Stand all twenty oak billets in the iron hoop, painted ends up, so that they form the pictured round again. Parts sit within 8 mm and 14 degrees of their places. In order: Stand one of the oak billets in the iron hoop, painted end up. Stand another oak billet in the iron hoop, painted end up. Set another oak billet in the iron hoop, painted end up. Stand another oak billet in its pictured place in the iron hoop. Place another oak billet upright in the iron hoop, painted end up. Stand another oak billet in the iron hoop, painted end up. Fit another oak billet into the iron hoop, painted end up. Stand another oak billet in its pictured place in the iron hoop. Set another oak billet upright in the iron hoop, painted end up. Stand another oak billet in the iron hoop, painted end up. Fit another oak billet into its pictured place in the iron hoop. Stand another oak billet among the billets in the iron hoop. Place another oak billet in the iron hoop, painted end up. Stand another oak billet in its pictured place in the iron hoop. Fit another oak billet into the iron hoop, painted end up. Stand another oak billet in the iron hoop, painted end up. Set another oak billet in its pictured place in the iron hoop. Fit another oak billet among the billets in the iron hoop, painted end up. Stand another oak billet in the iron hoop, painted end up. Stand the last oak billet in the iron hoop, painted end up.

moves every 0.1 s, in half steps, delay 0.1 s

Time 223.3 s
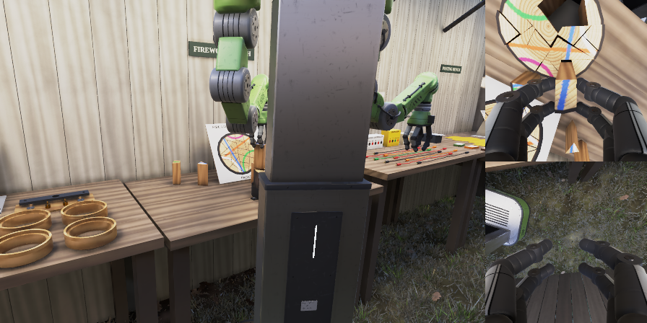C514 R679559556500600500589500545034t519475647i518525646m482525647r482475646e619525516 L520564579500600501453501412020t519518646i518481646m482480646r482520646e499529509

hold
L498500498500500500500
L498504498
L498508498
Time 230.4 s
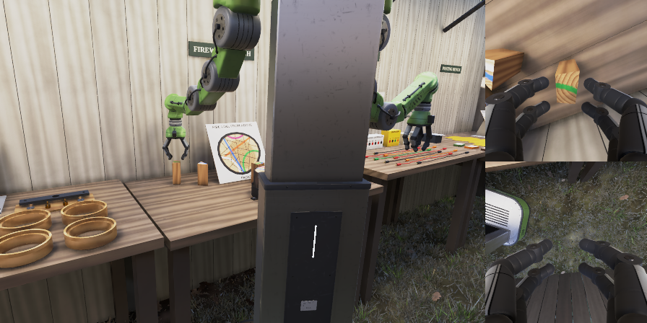C514 R679559556500600500589500545034t519475647i518525646m482525647r482475646e619525516 L421588609500600500401500490044t519530646i518470647m482470647r482530647e460514544

L500526496
L500518498t500498500i500503500m500503500r500497500
L500510498t500496500i500505500m500505500r500495500
Lt500496500i500505500m500505500
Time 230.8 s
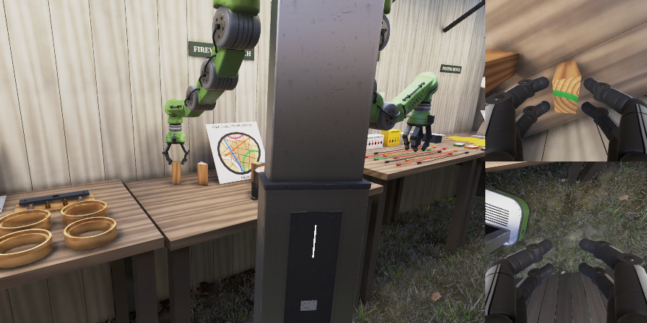C514 R679559556500600500589500545034t519475647i518525646m482525647r482475646e619525516 L421594609500600500401500490042t519529646i518471647m482471647r482529647e460514545

Lt500496500i500505500m500505500r500495500
Lt500496500i500505500m500505500r500495500
Lt500496500i500505500m500505500r500495500
Lt500501500i500500499m500505500r500495500
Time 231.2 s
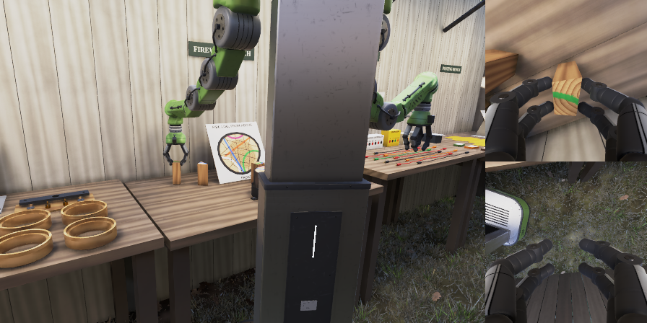C514 R679559556500600500589500545034t519475647i518525646m482525647r482475646e619525516 L421594609500600500401500490033t519525646i518476647m482477647r482523647e460514544

Lt500498500i500505499m500504499r500496499
Lt500492498i500514496m500512496r500488496
Lt500485495i500521493m500520492r500481492
Lt500484494i500522491m500522491r500478491
Li500522492m500521492r500479492
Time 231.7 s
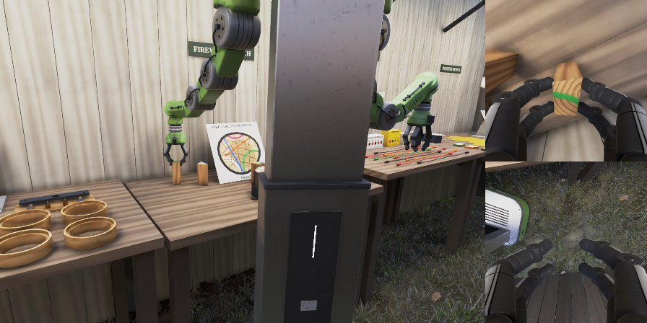C514 R679559556500600500589500545034t519475647i518525646m482525647r482475646e619525516 L421594609500600500401500490030t519523646i518477646m482479646r482521646e460514544

hold
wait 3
L501496496
hold
L500496498
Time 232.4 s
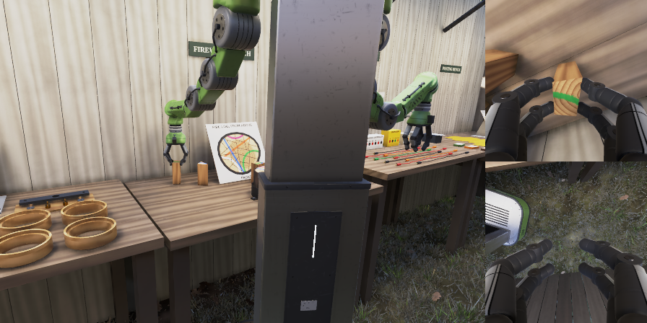C514 R679559556500600500589500545034t519475647i518525646m482525647r482475646e619525516 L421594609500600500401500490030t519523646i518478646m482479646r482521646e460514544

hold
hold
L501480496
L502456498
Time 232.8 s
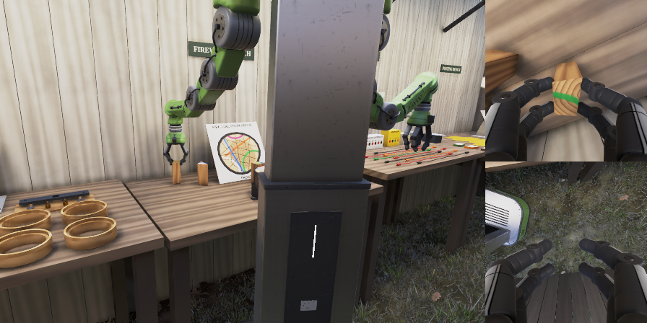C514 R679559556500600500589500545034t519475647i518525646m482525647r482475646e619525516 L421594609500600500401500490030t519523646i518478646m482479646r482521646e460515544

L500418498
L502384498
L511370495500502500500
L529380490498506500500
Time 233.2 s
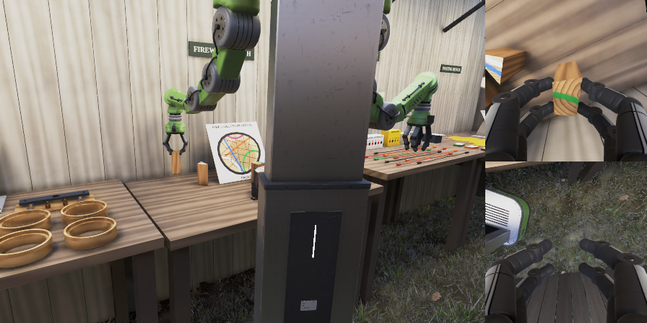C514 R679559556500600500589500545034t519475647i518525646m482525647r482475646e619525516 L421574609500600501401500490030t519523646i518478646m482479646r482521646e462513542

L560420480498514500500
L591458473498520498500
L614484464498526498500
L628494460498532498500
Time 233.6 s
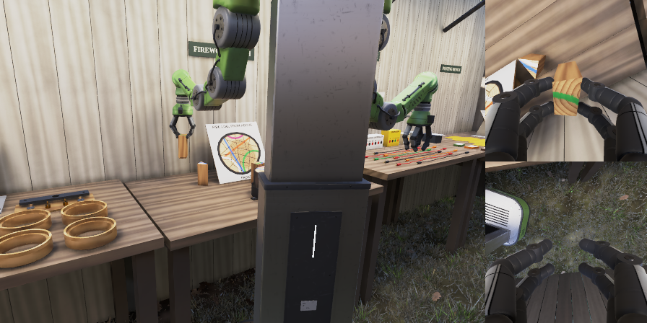C514 R679559556500600500589500545034t519475647i518525646m482525647r482475646e619525516 L436559604499600501400499501030t519523646i518478646m482479646r482521646e472516535

L634500457498536498500
L632500458498538498500
L632500458498540498500
L632502458498542498500
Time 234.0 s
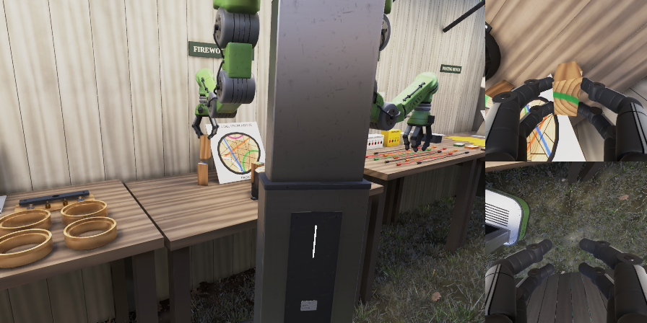C514 R679559556500600500589500545034t519475647i518525646m482525647r482475646e619525516 L465559596499600501404499528030t519523646i518478646m482479646r482521646e486520523

L632502458498544498500
L632500458500546498500
L630500460500548498500
L632500458498550498500
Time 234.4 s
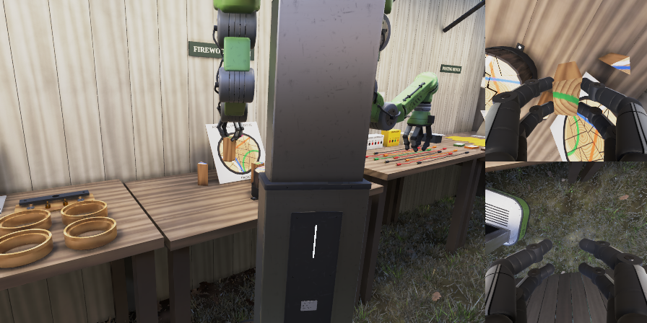C514 R679559556500600500589500545034t519475647i518525646m482525647r482475646e619525516 L494559587499600501419498558030t519523646i518478646m482479646r482521646e495521512

L632500458498550498500
L632500458498552498500
L630500458500552498500
L628502458500550496500
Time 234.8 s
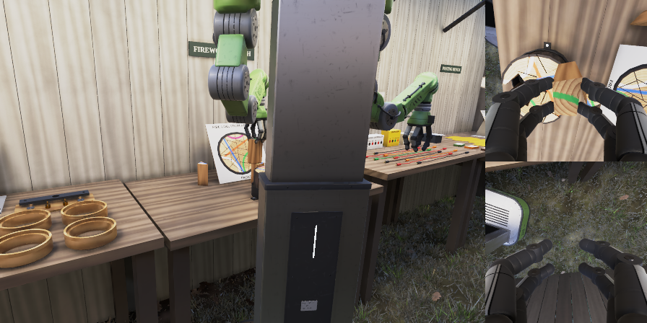C514 R679559556500600500589500545034t519475647i518525646m482525647r482475646e619525516 L523559578499600500446499584030t519523646i518478646m482479646r482521646e501521508

L616502461498546496500
L597504468498538498500
L564510478500526498500
L533514488500514498500
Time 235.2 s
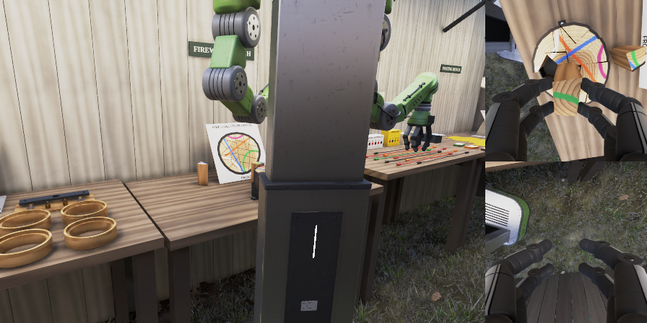C514 R679559556500600500589500545034t519475647i518525646m482525647r482475646e619525516 L546560571499600500474500597030t519523646i518478646m482479646r482521646e507521509

L511508495
L501502496
hold
hold
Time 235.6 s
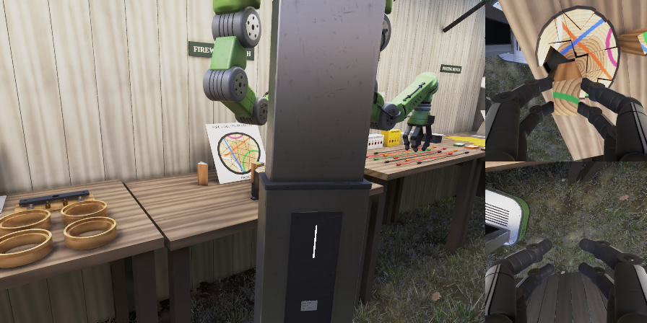C514 R679559556500600500589500545034t519475647i518525646m482525647r482475646e619525516 L549562570500600500478500598030t519523646i518478646m482479646r482521646e507522509

hold
hold
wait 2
L496500499
hold
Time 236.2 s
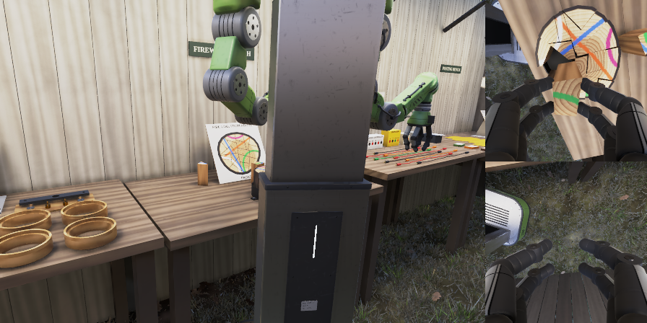C514 R679559556500600500589500545034t519475647i518525646m482525647r482475646e619525516 L549562570500600500478500598030t519523646i518478646m482479646r482521646e507522509

L498498498
hold
L498500498
L498506496502498500500
L498510496
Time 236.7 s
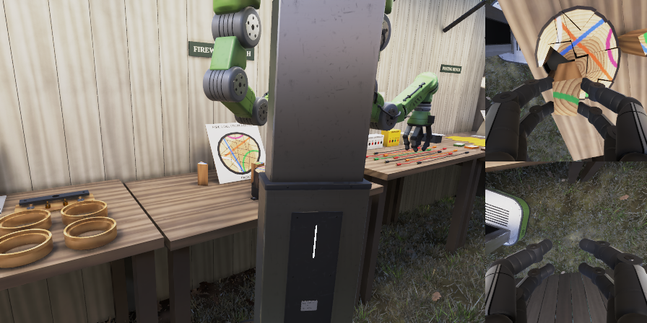C514 R679559556500600500589500545034t519475647i518525646m482525647r482475646e619525516 L549563570500600500477500597030t519523646i518478646m482479646r482521646e507523509

L498508496
L498504498
L498500498
hold
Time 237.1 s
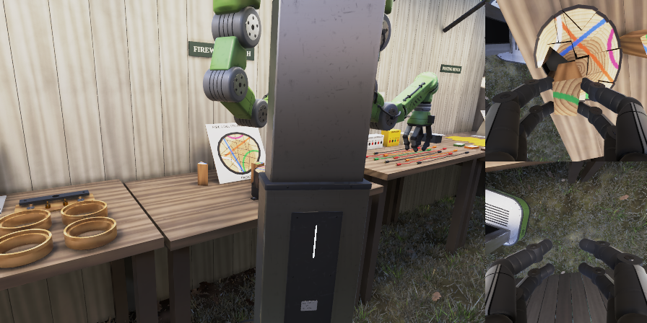C514 R679559556500600500589500545034t519475647i518525646m482525647r482475646e619525516 L548564570500600500477500597030t519523646i518478646m482479646r482521646e507524509

hold
L498500498
L498504496
L498508496
L498510498
L498508498500500498500
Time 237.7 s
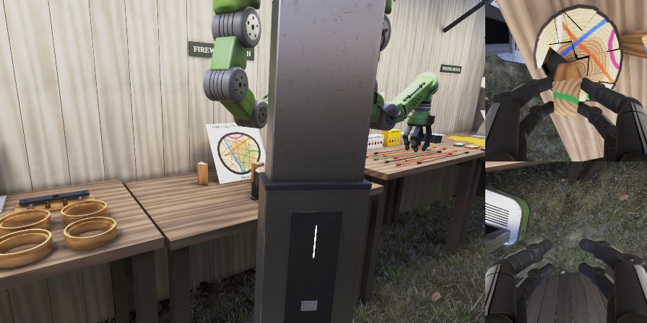C514 R679559556500600500589500545034t519475647i518525646m482525647r482475646e619525516 L548566570500600500477500597030t519523646i518478646m482479646r482521646e507525509

L498506498
hold
hold
L500506498
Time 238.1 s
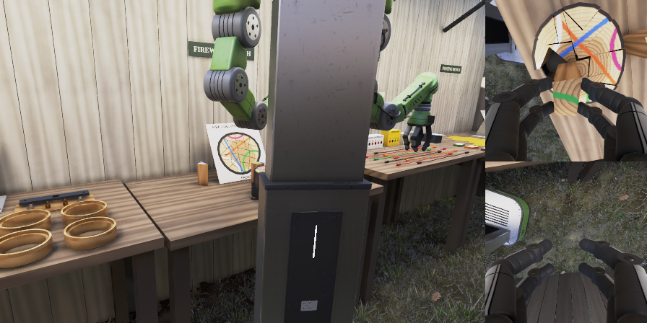C514 R679559556500600500589500545034t519475647i518525646m482525647r482475646e619525516 L548567570500600500477500597030t519523646i518478646m482479646r482521646e506526508

L500516496
L498532496
L498546498
L498550498
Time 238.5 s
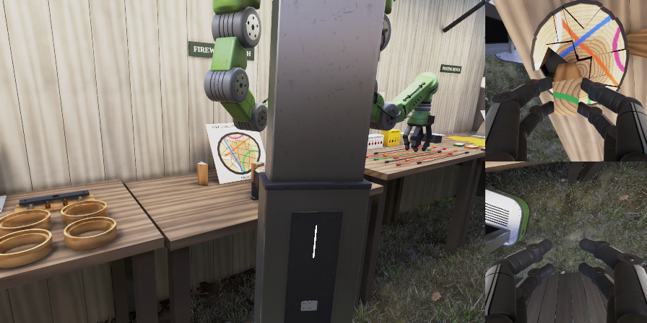C514 R679559556500600500589500545034t519475647i518525646m482525647r482475646e619525516 L548573570500600500477500597030t519523646i518478646m482479646r482521646e506529508

L498548498
L498542498500498500500
L500534498502496500500
L500528498502496500500
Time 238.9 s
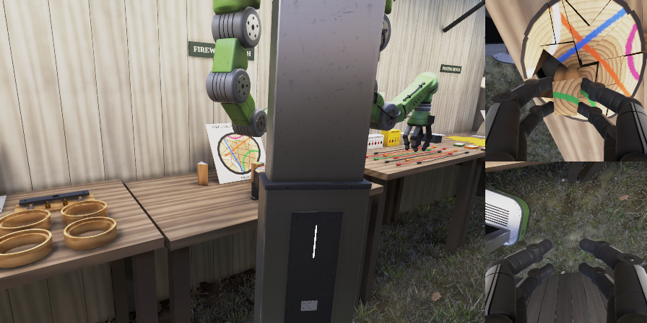C514 R679559556500600500589500545034t519475647i518525646m482525647r482475646e619525516 L548583570500600500476500597030t519523646i518478646m482479646r482521646e505533507

L498524500500496500500
L498514500
L498506498
L498502498
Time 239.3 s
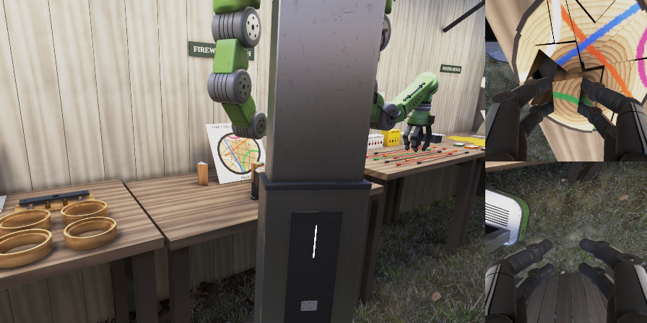C514 R679559556500600500589500545034t519475647i518525646m482525647r482475646e619525516 L548588571500600500474500597030t519523646i518478646m482479646r482521646e505534507

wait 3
Lt500492498i500511497m500511497r500489497
Lt500501500i500501500m500501500r500499500
Li500499500m500499500r500501500
Lt500501500i500499500m500499500r500501500
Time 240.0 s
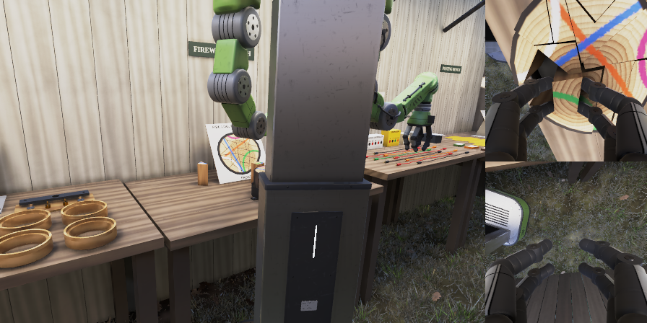C514 R679559556500600500589500545034t519475647i518525646m482525647r482475646e619525516 L548589571500600500474500597033t519525647i518476647m482478647r482523647e505534507

Lt500501500i500498500m500498500r500502500
Lt500503500i500497500m500496500r500504500
L498500496i500496500m500495500r500505500
hold
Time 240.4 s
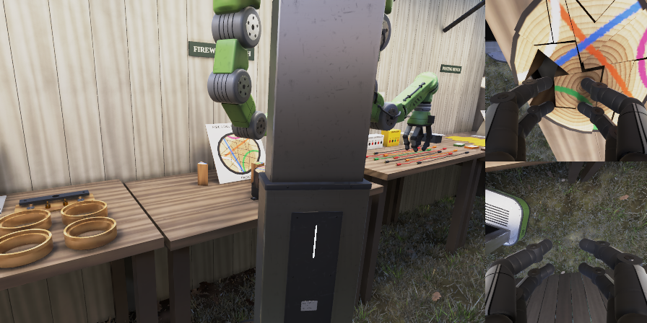C514 R679559556500600500589500545034t519475647i518525646m482525647r482475646e619525516 L548588571500600500474500597038t519527647i518473647m482474647r482526647e505534507

hold
hold
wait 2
L498480498t500495500i500505500m500504500r500496500
L494462501t500496499i500507498m500506498r500494498
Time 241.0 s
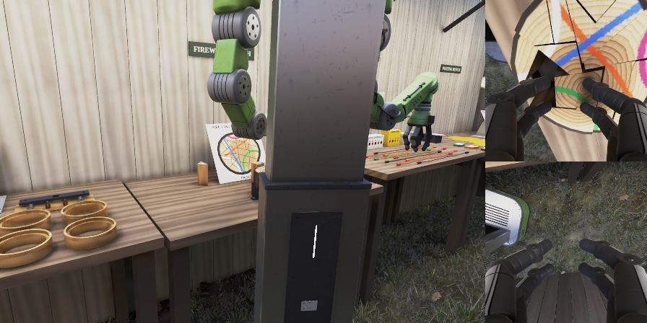C514 R679559556500600500589500545034t519475647i518525646m482525647r482475646e619525516 L548588570500600500474500597040t519528646i518472647m482472647r482528647e505533507

L477460507502508500500t500499500i500502500m500502500r500498500
L453468514500516500500t500498500i500503500m500503500r500497500
L423482526500524500500t500493499i500510498m500510498r500490498
L397494535500532500500t500499500i500502500m500502500r500498500
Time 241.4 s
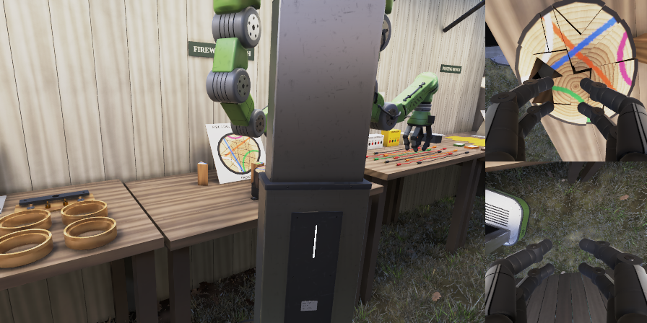C514 R679559556500600500589500545034t519475647i518525646m482525647r482475646e619525516 L541580573500600500482500598031t519524646i518477646m482476646r482524646e503531507

L384500540500536500500i500498501m500499501r500502501
L380500541500538502500t500503501i500495501
L378498541500540502500r500503501
L378500541500540502500
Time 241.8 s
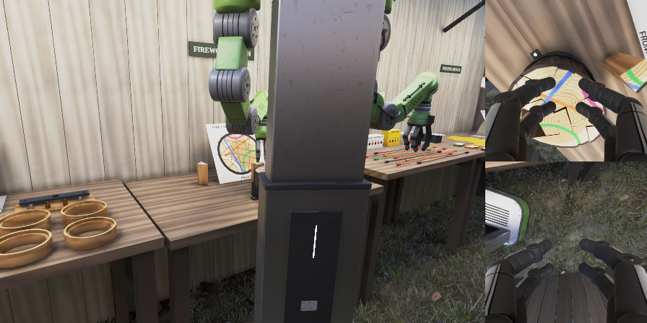C514 R679559556500600500589500545034t519475647i518525646m482525647r482475646e619525516 L516580582501600500510500600030t519523646i518477647m482478647r482523647e497529509

L378500543502542502500m500499500
L378498543502542502500
L378498541502544502500
L378500541502546502500
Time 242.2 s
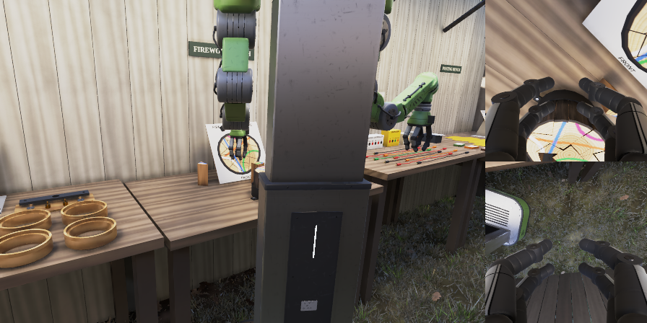C514 R679559556500600500589500545034t519475647i518525646m482525647r482475646e619525516 L490580592501600500540500592031t519524647i518477646m482477647r482523647e491526516

L378500543500546502500
L380500543500548502500
L392508538502544502500
L411518531502538502500
